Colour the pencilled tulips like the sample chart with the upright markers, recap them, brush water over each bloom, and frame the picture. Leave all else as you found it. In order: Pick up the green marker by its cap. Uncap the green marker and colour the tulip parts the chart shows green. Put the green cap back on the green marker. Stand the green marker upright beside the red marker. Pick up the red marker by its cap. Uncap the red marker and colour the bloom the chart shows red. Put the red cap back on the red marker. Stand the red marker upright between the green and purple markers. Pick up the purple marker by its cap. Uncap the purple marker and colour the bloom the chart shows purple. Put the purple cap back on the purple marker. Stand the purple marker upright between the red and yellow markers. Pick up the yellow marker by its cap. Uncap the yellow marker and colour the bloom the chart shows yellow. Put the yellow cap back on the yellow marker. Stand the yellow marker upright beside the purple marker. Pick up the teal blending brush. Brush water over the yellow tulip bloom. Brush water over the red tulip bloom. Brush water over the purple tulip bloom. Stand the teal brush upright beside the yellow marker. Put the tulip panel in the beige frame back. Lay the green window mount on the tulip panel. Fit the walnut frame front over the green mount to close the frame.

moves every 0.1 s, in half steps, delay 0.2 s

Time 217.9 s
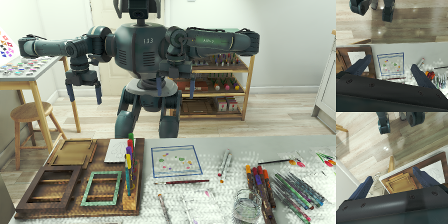C529 R416615483500600500598500478110e354569522 L508602468501600500597500478110e577559495

hold
R500494500 L500494500
R500480500e500482500 L500480500e500482500
R500464500e500464500 L500464500e500464500
R500456500e500456500 L500456500e500456500
R500460500e500458500 L500460500e500458500
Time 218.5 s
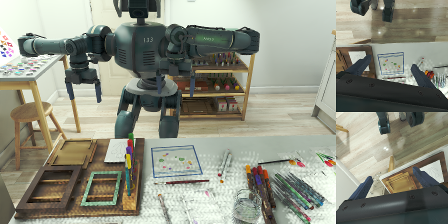C529 R416612483500600500598500478110e354568522 L508599468501600501597500478110e577557495

R500468500e500464500 L500468500e500464500
R500484500 L500484500e500480500
hold
hold
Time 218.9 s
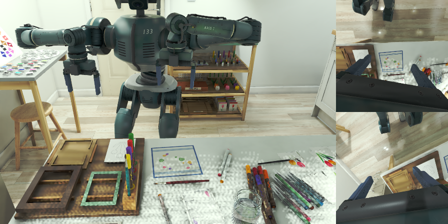C529 R416604483500600500598500478110e354559522 L508591468501600500597500478110e577548495

hold
hold
R511500496500504500460 L496498501503498505460
R527502489500510500460 L489496504507496514460
R549504481500520500460 L480494506513492525460
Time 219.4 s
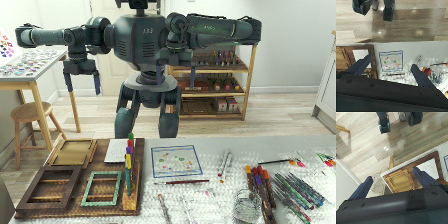C529 R416604483500600500598500478110e354558522 L508591468501600501597500478110e577548495

R567504473500528500460 L472492509520488535460
R580506465500532500460 L465490509523486539460
R585508464500534500460 L464490509524486544460
R582508466500534500462 L462488509525486546466
